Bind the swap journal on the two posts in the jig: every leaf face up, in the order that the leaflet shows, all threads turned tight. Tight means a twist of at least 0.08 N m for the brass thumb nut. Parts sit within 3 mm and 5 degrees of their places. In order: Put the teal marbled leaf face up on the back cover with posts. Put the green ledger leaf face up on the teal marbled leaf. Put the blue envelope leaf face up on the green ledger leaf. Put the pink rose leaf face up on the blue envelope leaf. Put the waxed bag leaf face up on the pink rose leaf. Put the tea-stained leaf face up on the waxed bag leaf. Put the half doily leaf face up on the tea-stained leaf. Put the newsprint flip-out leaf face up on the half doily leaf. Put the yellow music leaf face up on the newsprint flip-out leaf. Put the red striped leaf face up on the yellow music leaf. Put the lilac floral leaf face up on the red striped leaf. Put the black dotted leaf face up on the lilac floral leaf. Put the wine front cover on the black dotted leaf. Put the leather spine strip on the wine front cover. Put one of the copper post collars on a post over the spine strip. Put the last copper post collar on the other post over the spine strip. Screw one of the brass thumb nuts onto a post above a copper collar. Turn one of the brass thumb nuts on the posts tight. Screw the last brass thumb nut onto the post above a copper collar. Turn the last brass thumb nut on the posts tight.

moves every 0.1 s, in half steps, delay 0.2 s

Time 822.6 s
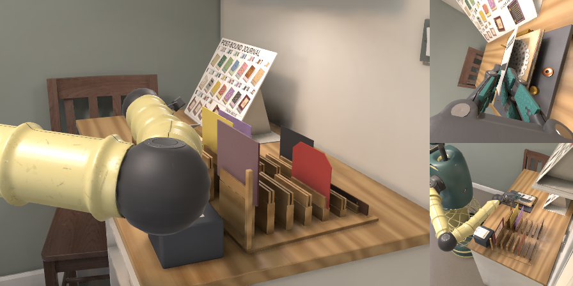C518 R464587550502544590514589456013e485556382

R524460465473518518508
R530462479466522523500
R533464484463522523504
R533464484463524523500
R533464484464528522505
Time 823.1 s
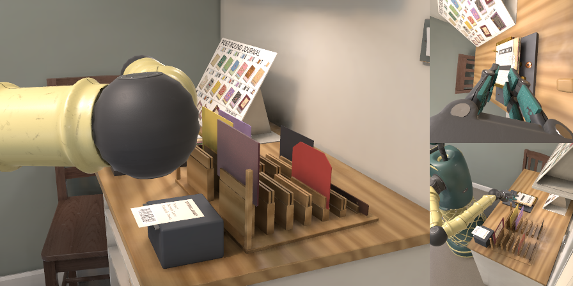C518 R470579542507564577493577437025e483531379

R535464485464528519500
R536464484463528517507
R536466484463530517500e494432548
R537468483463532515507e493436550
R540468482464534510500e490436553
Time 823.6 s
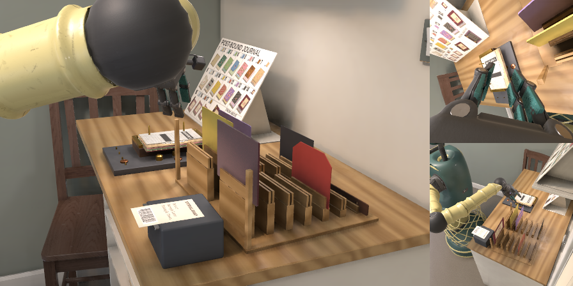C518 R480569537510586550463550421037e481510389

R542466481464534510509
R543466482465534509500
R547468481465536506512
R550472478465536503500
R554472476465536500513
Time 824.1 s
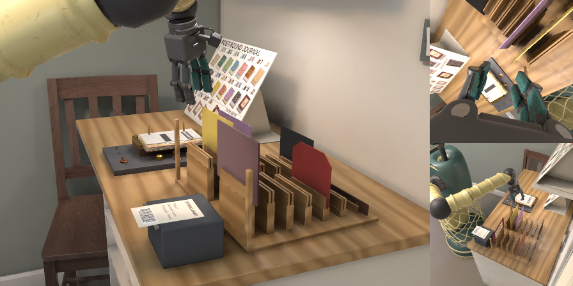C518 R492561532512598517436520426064e478495402

R558474474464536498500
R564478471466536496510
R568484470467534495500
R566486471468532493504e493484558
R555492477476524494500
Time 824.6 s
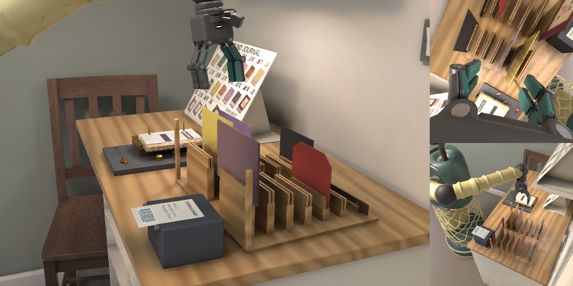C518 R508555524513598483415502447086e474484417

R540496485484516494500
R519498491490508496500
R506496497
hold
hold
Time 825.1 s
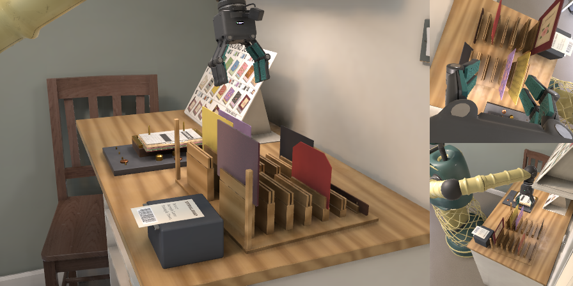C518 R517553520512594468409498459090e473484425

hold
R499500501
hold
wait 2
R482502500500500500460
R460506499500500500460
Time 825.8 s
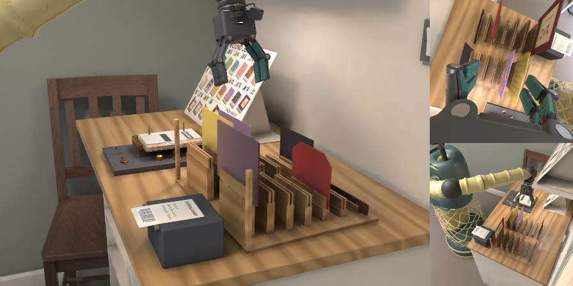C518 R517553520513594468409498459090e473483425

R439508499501500499460
R429516498500500500460
R435534498
R452548500e508514494
R473556500
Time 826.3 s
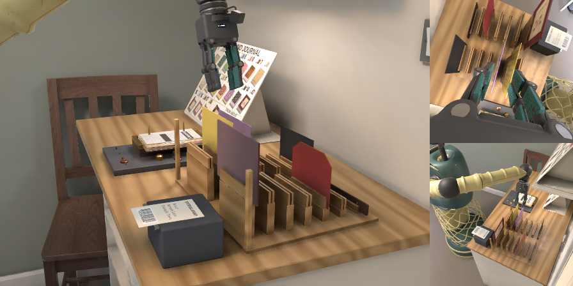C518 R503556520513594468409499459023e472481422

R490556499
R497548500
R499532501
R499516501
hold
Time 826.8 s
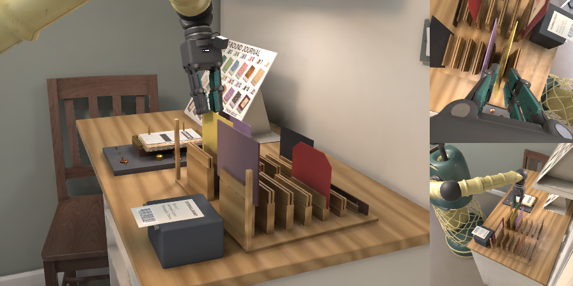C518 R498570520513594468409498459022e474486423

R499500499
hold
hold
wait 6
R500500500500500500478
hold
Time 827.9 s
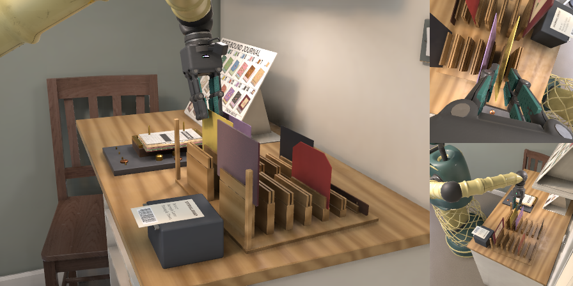C518 R498571520513594468409498459022e475486423

hold
hold
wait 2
R499492501
R499478501
R500464500
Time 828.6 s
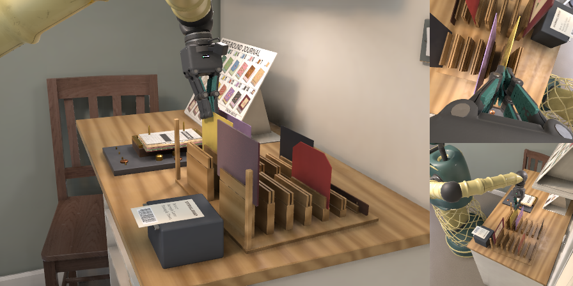C518 R498571520512594468409498459001e474486423

R500456500
R495450506501498501500e490484496
R483440519504496501500e489482498
R465448539511488502500
R444472562519480503500
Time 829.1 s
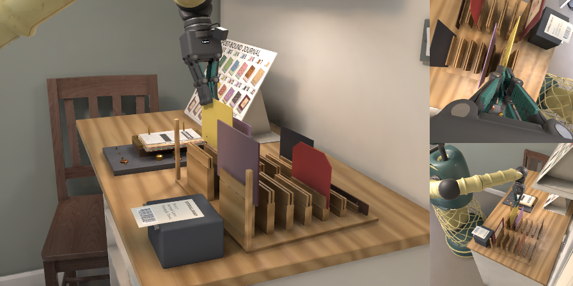C518 R497560521512594469409498458001e472481422

R433496574526472504500
R436508571531466504500
R444512560534464504500e523536475
R454514548536464502500
R464518543534464501500
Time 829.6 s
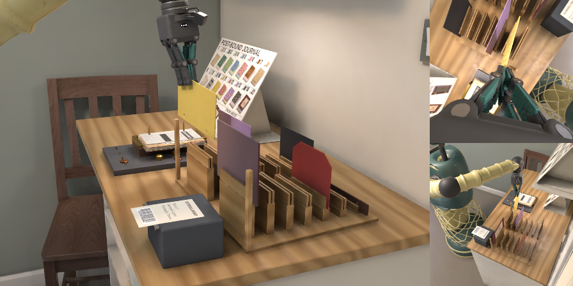C518 R482556537514599493422507438001e473483421

R468520538534464498500
R471520533537464495500
R476520527536466492500
R480522522535466491500
R481524521535466488500
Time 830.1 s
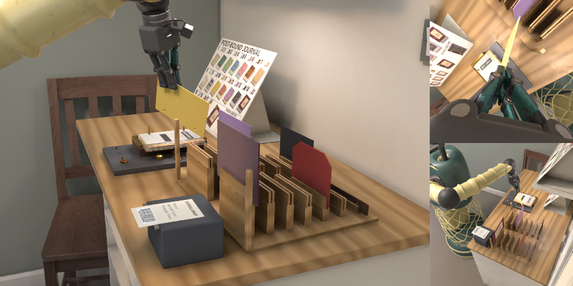C518 R473561548513595528445530422001e479495411

R483524519536466487500e520572451
R485522516535468485500
R489524515536470484500
R491526513536472481500
R491526510537472480500
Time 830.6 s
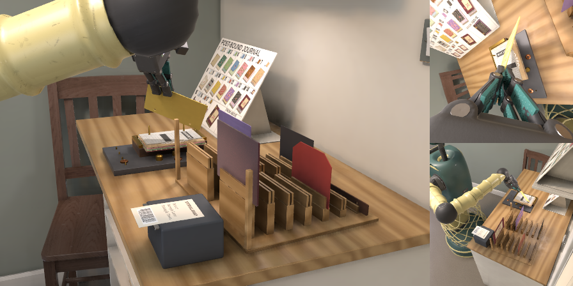C518 R468566553510580559474560424001e484512400

R492526509537474477500
R493528507536476478500
R493532507533476479500
R493536505529480483500
R494538503519488488500
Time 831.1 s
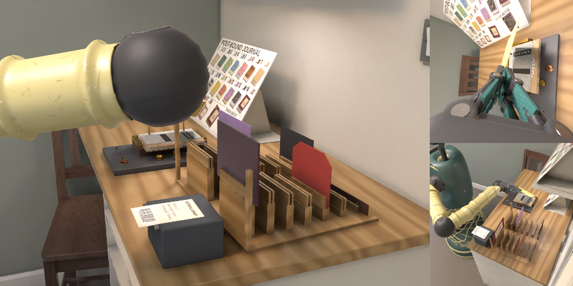C518 R466573556505555583504583445001e486532390

R499532501511494494500
R499516501
hold
hold
hold
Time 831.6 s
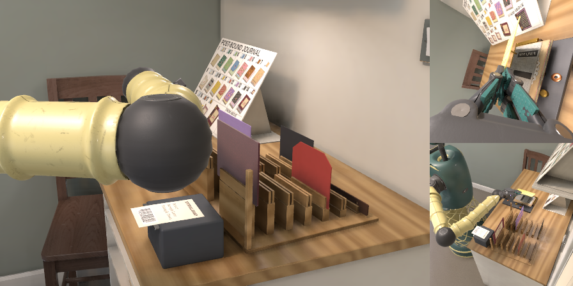C518 R465580557502544590515589457001e486544387

hold
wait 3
R500518503501500499500
R500534503
R499538501
R500528500
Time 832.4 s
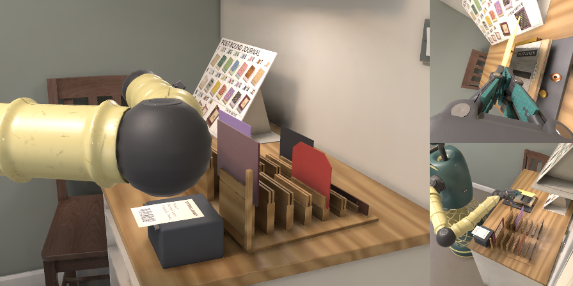C518 R465583557502543590515589457001e487548387

R500526500
R500526500
R500518500
hold
hold
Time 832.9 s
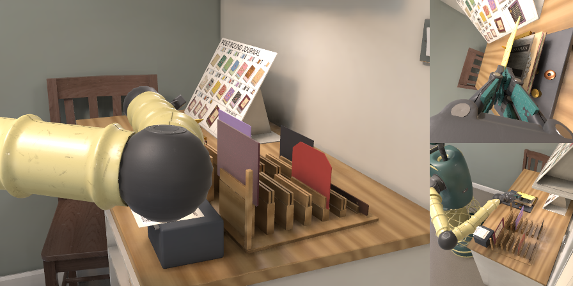C518 R465590557502543590515589457001e486555387

hold
hold
R500500500500498500510
R500500500500498500507
hold
hold
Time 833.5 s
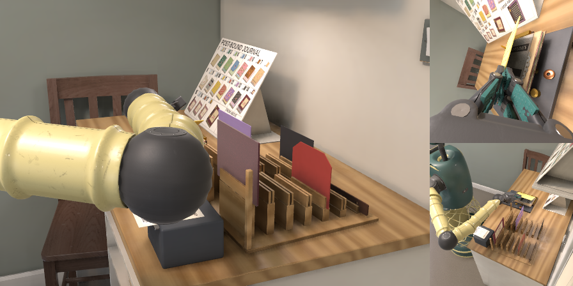C518 R465590557501543590515589457010e486554387

R498498496
R498488479
R498478455
R500468438500502500500
R502458432497502503506
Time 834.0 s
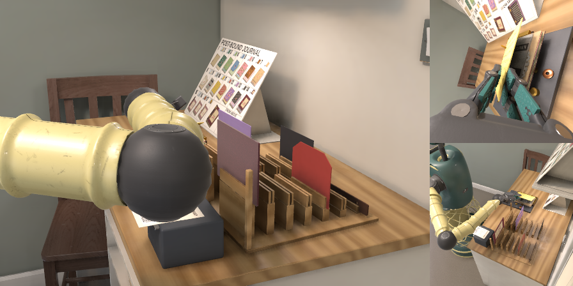C518 R465588552501543590515589457013e485551382

R518440444486508509500e479428449
R535422459475514515507e483402471
R547412469468518520500e483374495
R554406473466522523506e482374508
R558410472463524523500
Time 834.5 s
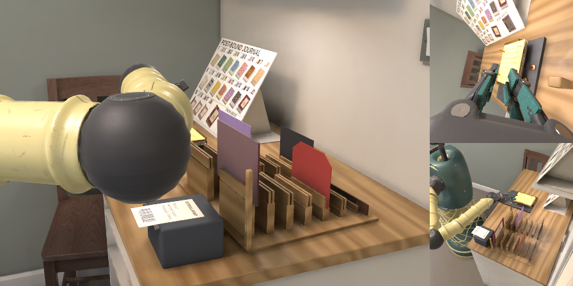C518 R470574539504553584505584446024e480530371

R564418468463526523508
R568428467463528520500
R573438464464530519509
R580448462463532517500
R584460460463532515510e492444541
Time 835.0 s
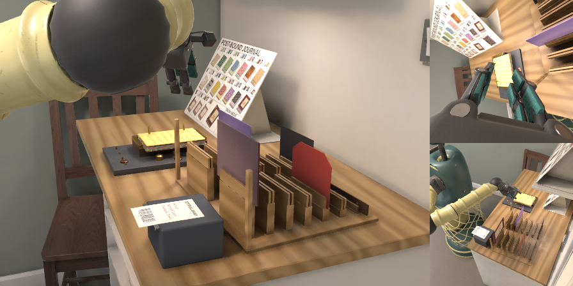C518 R487552530509579561474561425042e475506375

R589472459462534512500
R593484454464534510510
R595494454464536508500
R600504452465536506509
R600514452466534502500
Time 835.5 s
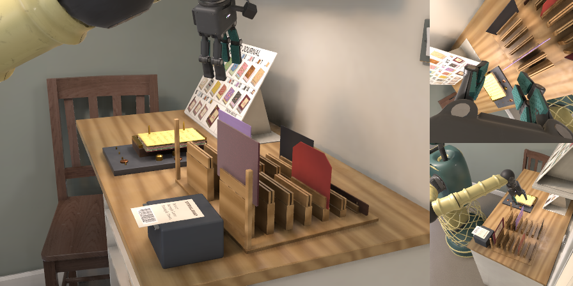C518 R514545517511596526442528423067e473493387

R600524452467534500506e509488556
R600530452469532499500e511498559
R600536452470530497504e513502560
R595540454471530496500e513508560
R591544456473528494503
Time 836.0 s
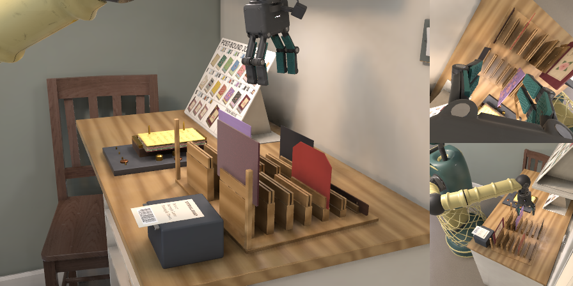C518 R538550505513599497423508436084e476491401

R587546457474526493500
R579542463477522493500
R561530471481516494500
R540520482487512496500
R521510492
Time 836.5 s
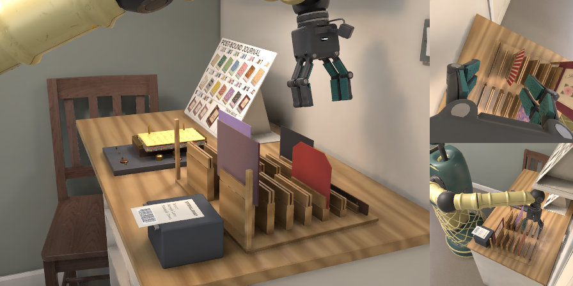C518 R560562494513595473411499455089e479496416

hold
hold
hold
R500500500
hold
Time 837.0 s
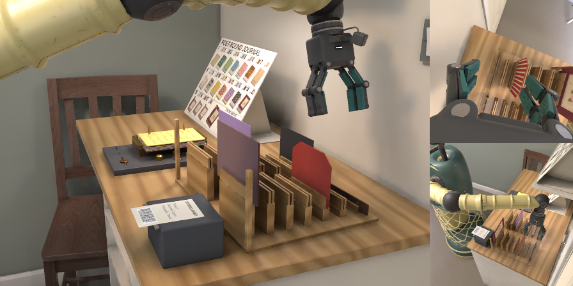C518 R564563493513594469409499458089e480497418

hold
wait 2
R480502498500500500460
R457504499500500500460
R438508498499500499460
R428516499500500500460
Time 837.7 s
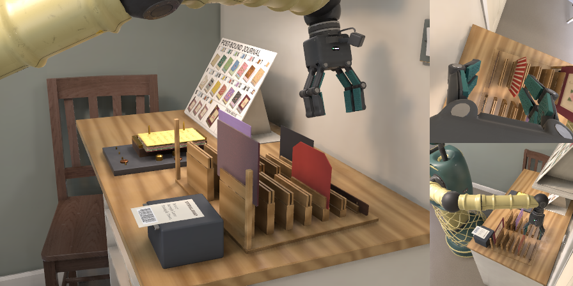C518 R560564492513594469409499458069e479496415

R435534498500500500474
R450550498
R474558498500502503500
R490556502
R496548502e513526498
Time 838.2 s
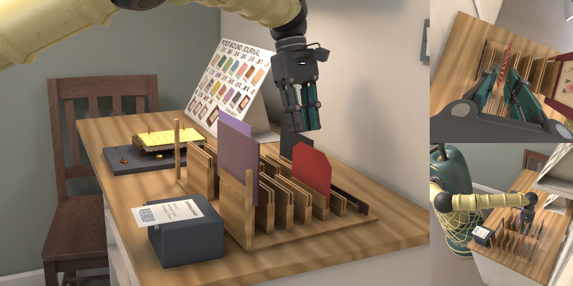C518 R546574491514594468409499459022e478495408

R499534501
R500516500
R499506501
hold
hold
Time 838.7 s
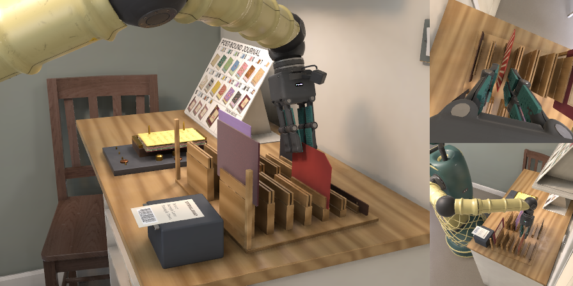C518 R545582492513594468409498459022e480498408

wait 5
R500500500500500500478
hold
hold
hold
R500496500
